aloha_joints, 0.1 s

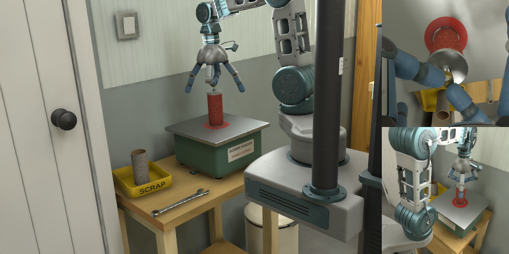R joints 37 -43 1 106 1 73 -118, 517 -66 285, 0 0 -100, -55 83 0, 8, tips 0 -14 128, 98 0 156, 0 14 127, -98 0 156. Torso joints 541. Camera -452 820 566, 75 -59 -30, -64 -77 -8
[0.639, -0.746, 0.018, 1.846, 0.011, 1.276, -2.061, 0.05, 0.000, -0.014, 0.128, 0.098, 0.000, 0.156, 0.000, 0.014, 0.127, -0.098, 0.000, 0.156, 0.541]

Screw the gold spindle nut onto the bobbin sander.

[0.640, -0.748, 0.018, 1.851, 0.012, 1.270, -2.061, 0.00, 0.000, -0.011, 0.125, 0.098, 0.000, 0.156, 0.000, 0.010, 0.124, -0.098, 0.000, 0.156, 0.541]
